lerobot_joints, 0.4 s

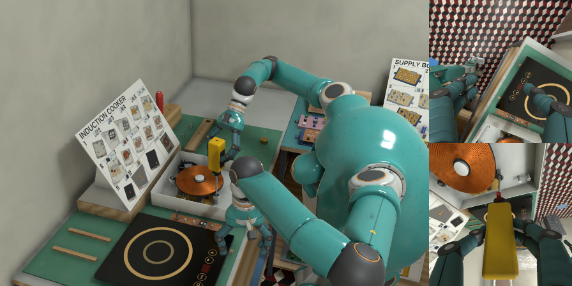R joints 78 71 -48 130 -95 61 109, 426 -74 215, 33 55 -76, -87 50 -2, 35, tips 0 -27 145, 12 25 145, -12 25 146. L joints 87 94 -58 129 -71 92 68, 340 292 198, -1 0 -100, 98 18 -1, 78, tips 0 48 146, 12 -47 147, -12 -47 147. Torso joints 468. Base. Camera 366 1004 976, 5 -83 -55, -100 -7 1
{"right_j1.pos": 77.6, "right_j2.pos": 71.2, "right_j3.pos": -47.6, "right_j4.pos": 130.4, "right_j5.pos": -95.1, "right_j6.pos": 61.4, "right_j7.pos": 108.8, "right_grip.pos": 28, "right_thumb_x.pos": 0.0, "right_thumb_y.pos": -26.8, "right_thumb_z.pos": 145.2, "right_index_x.pos": 11.5, "right_index_y.pos": 25.3, "right_index_z.pos": 145.3, "right_middle_x.pos": -11.5, "right_middle_y.pos": 25.3, "right_middle_z.pos": 145.5, "left_j1.pos": 87.0, "left_j2.pos": 93.9, "left_j3.pos": -58.4, "left_j4.pos": 129.0, "left_j5.pos": -71.4, "left_j6.pos": 91.8, "left_j7.pos": 68.1, "left_grip.pos": 62, "left_thumb_x.pos": 0.0, "left_thumb_y.pos": 48.4, "left_thumb_z.pos": 145.5, "left_index_x.pos": 11.5, "left_index_y.pos": -46.9, "left_index_z.pos": 146.6, "left_middle_x.pos": -11.5, "left_middle_y.pos": -46.6, "left_middle_z.pos": 146.6, "t1.pos": 468.0, "forward.pos": 0.0, "left.pos": 0.0, "turn_left.pos": 0.0}

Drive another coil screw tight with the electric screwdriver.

{"right_j1.pos": 76.8, "right_j2.pos": 71.4, "right_j3.pos": -47.4, "right_j4.pos": 129.4, "right_j5.pos": -93.1, "right_j6.pos": 60.7, "right_j7.pos": 105.4, "right_grip.pos": 16, "right_thumb_x.pos": 0.0, "right_thumb_y.pos": 10.2, "right_thumb_z.pos": 127.6, "right_index_x.pos": 11.5, "right_index_y.pos": -4.1, "right_index_z.pos": 134.6, "right_middle_x.pos": -11.5, "right_middle_y.pos": -7.1, "right_middle_z.pos": 131.3, "left_j1.pos": 87.1, "left_j2.pos": 93.9, "left_j3.pos": -58.3, "left_j4.pos": 129.0, "left_j5.pos": -71.4, "left_j6.pos": 91.9, "left_j7.pos": 68.1, "left_grip.pos": 62, "left_thumb_x.pos": 0.0, "left_thumb_y.pos": 48.8, "left_thumb_z.pos": 145.5, "left_index_x.pos": 11.5, "left_index_y.pos": -47.3, "left_index_z.pos": 146.6, "left_middle_x.pos": -11.5, "left_middle_y.pos": -47.8, "left_middle_z.pos": 146.6, "t1.pos": 467.6, "forward.pos": 0.0, "left.pos": 0.0, "turn_left.pos": 0.0}
